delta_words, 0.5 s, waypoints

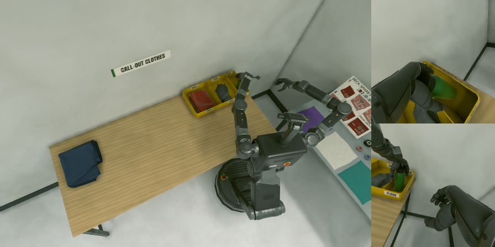R 818 1522 1157, -34 94 7, -26 -17 95, 44, tips 15 17 124, 21 76 125, 4 76 126, -13 76 121, -27 78 109. L 548 1612 1271, 0 100 0, 3 0 -100, 86, tips 15 4 124, 21 -97 125, 4 -97 126, -13 -98 122, -28 -97 106. Base. Camera 1736, 3 88 47, 100 -4 0

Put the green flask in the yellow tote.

R right 0t500500500i500499500m500500500r500500500l500500500 L left 4 up 91 near 11 ccw 1 close 1t500499500i500500500r500500500l500499499 B500500500
